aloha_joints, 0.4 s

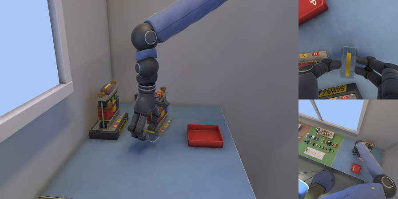R joints 85 53 -113 94 -65 -11 61, 747 -462 899, 5 -9 -99, 35 93 -7, 32, tips 0 -28 158, 15 27 159, -15 26 160. Torso joints 893. Base. Camera 562 317 1322, 20 -92 -34, -98 -21 -1
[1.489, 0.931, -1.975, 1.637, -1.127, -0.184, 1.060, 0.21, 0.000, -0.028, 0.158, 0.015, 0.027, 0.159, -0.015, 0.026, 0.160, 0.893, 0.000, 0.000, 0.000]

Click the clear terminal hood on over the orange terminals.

[1.610, 0.985, -1.947, 1.696, -1.262, -0.113, 1.196, 0.11, 0.000, -0.016, 0.153, 0.015, 0.016, 0.155, -0.015, 0.015, 0.156, 0.893, 0.000, 0.000, 0.000]
